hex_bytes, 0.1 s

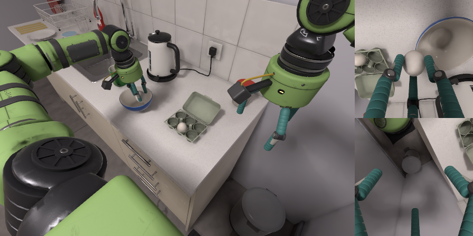R 185 284 235, 0 100 0, -74 0 68, 102. L -150 440 529, 13 99 10, -92 8 38, 39. Camera 580, 0 74 67, 100 0 0

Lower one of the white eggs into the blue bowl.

8008008008008008000017FD88A7E981D7DD801A87
